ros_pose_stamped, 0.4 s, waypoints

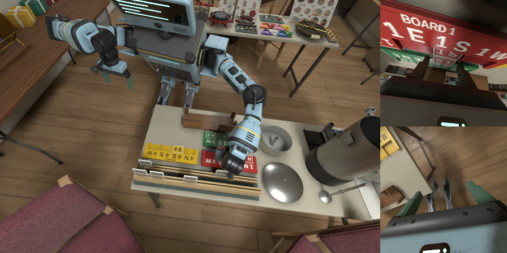R 409 -140 242, 0 0 -100, 0 -100 0, 110. L 478 440 36, -64 -11 -76, 19 -98 -1, 66. Base. Camera 923 343 833, -55 -12 -83, -30 95 6
right_pose: {position: {x: 0.4087, y: -0.1404, z: 0.2424}, orientation: {x: -1.000, y: 0.000, z: 0.000, w: 0.000}}
right_gripper: {position: 0.1100}
left_pose: {position: {x: 0.4780, y: 0.4402, z: 0.0360}, orientation: {x: 0.935, y: 0.089, z: -0.343, w: 0.029}}
left_gripper: {position: 0.0660}
base: {forward: 0.0000, left: 0.0000, turn_left: 0.000}

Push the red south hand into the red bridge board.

right_pose: {position: {x: 0.4088, y: -0.1404, z: 0.2424}, orientation: {x: -1.000, y: 0.000, z: 0.000, w: 0.000}}
left_pose: {position: {x: 0.4488, y: 0.4356, z: 0.0404}, orientation: {x: 0.968, y: 0.091, z: -0.232, w: 0.019}}
left_gripper: {position: 0.0339}
